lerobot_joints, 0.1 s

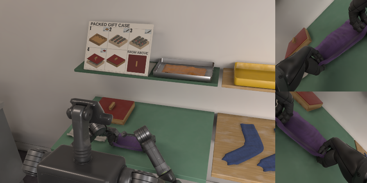R joints 48 17 -35 118 16 -105 36, 515 -93 775, 2 0 -100, 99 11 2, 13, tips 15 33 124, 21 59 125, 4 62 125, -12 56 121, -28 59 109. L joints 49 18 -36 119 17 -104 38, 514 97 775, 2 0 -100, -100 10 -2, 13, tips 15 -35 124, 21 -62 125, 4 -64 125, -13 -59 121, -28 -62 109. Torso joints 153. Base. Camera -534 -441 1788, 82 29 -50, 31 -95 -5
{"right_j1.pos": 48.5, "right_j2.pos": 16.7, "right_j3.pos": -34.7, "right_j4.pos": 118.4, "right_j5.pos": 16.5, "right_j6.pos": -104.6, "right_j7.pos": 35.9, "right_grip.pos": 13, "right_thumb_x.pos": 15.5, "right_thumb_y.pos": 32.5, "right_thumb_z.pos": 123.8, "right_index_x.pos": 21.1, "right_index_y.pos": 59.1, "right_index_z.pos": 124.6, "right_middle_x.pos": 4.0, "right_middle_y.pos": 61.5, "right_middle_z.pos": 125.0, "right_ring_x.pos": -12.4, "right_ring_y.pos": 56.2, "right_ring_z.pos": 121.4, "right_little_x.pos": -27.6, "right_little_y.pos": 58.6, "right_little_z.pos": 109.5, "left_j1.pos": 48.9, "left_j2.pos": 18.1, "left_j3.pos": -35.5, "left_j4.pos": 118.9, "left_j5.pos": 17.2, "left_j6.pos": -104.5, "left_j7.pos": 37.7, "left_grip.pos": 13, "left_thumb_x.pos": 15.5, "left_thumb_y.pos": -35.4, "left_thumb_z.pos": 123.5, "left_index_x.pos": 20.9, "left_index_y.pos": -62.1, "left_index_z.pos": 124.5, "left_middle_x.pos": 4.2, "left_middle_y.pos": -64.1, "left_middle_z.pos": 124.8, "left_ring_x.pos": -12.6, "left_ring_y.pos": -59.3, "left_ring_z.pos": 121.4, "left_little_x.pos": -27.6, "left_little_y.pos": -61.6, "left_little_z.pos": 109.4, "t1.pos": 152.6, "forward.pos": 0.0, "left.pos": 0.0, "turn_left.pos": 0.0}

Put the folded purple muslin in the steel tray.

{"right_j1.pos": 48.5, "right_j2.pos": 16.7, "right_j3.pos": -34.7, "right_j4.pos": 118.4, "right_j5.pos": 16.5, "right_j6.pos": -104.6, "right_j7.pos": 35.9, "right_grip.pos": 13, "right_thumb_x.pos": 15.7, "right_thumb_y.pos": 32.7, "right_thumb_z.pos": 123.7, "right_index_x.pos": 21.1, "right_index_y.pos": 58.5, "right_index_z.pos": 125.1, "right_middle_x.pos": 3.9, "right_middle_y.pos": 61.0, "right_middle_z.pos": 125.3, "right_ring_x.pos": -12.4, "right_ring_y.pos": 55.8, "right_ring_z.pos": 121.4, "right_little_x.pos": -27.6, "right_little_y.pos": 57.2, "right_little_z.pos": 109.5, "left_j1.pos": 48.8, "left_j2.pos": 18.1, "left_j3.pos": -35.6, "left_j4.pos": 118.9, "left_j5.pos": 17.2, "left_j6.pos": -104.4, "left_j7.pos": 37.7, "left_grip.pos": 15, "left_thumb_x.pos": 15.4, "left_thumb_y.pos": -33.1, "left_thumb_z.pos": 124.3, "left_index_x.pos": 20.9, "left_index_y.pos": -62.6, "left_index_z.pos": 125.5, "left_middle_x.pos": 4.2, "left_middle_y.pos": -63.0, "left_middle_z.pos": 125.0, "left_ring_x.pos": -12.6, "left_ring_y.pos": -59.1, "left_ring_z.pos": 121.4, "left_little_x.pos": -27.6, "left_little_y.pos": -60.8, "left_little_z.pos": 109.4, "t1.pos": 152.4, "forward.pos": 0.2, "left.pos": 0.0, "turn_left.pos": 0.0}
